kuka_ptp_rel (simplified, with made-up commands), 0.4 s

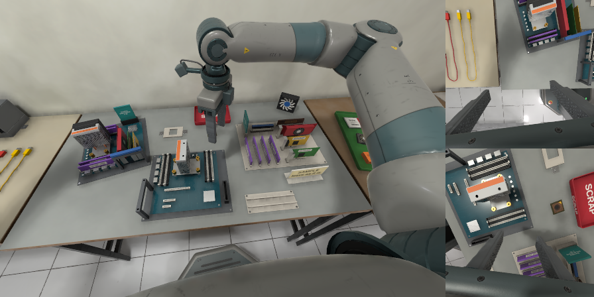R joints 96 28 -86 116 -83 94 30, 508 -73 165, 0 0 -100, 85 -52 0, 69. L joints -2 116 15 114 -61 90 -151, 426 492 307, 0 0 -100, 3 -100 0, 128. Torso joints 622. Base. Head -12 52. Camera 128 -13 560, 60 -13 -79, -20 -98 0

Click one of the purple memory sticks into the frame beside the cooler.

R: PTP_REL {A1 -3.67, A2 11.09, A3 -1.29, A4 3.77, A5 -4.17, A6 -1.54, A7 -20.45}
R: GRIP(128.0)
L: PTP_REL {A1 0.01, A2 0.01, A3 0.02, A4 -0.18, A5 0.06, A6 0.10, A7 -0.15}
SET_torso({t1 -1.1})
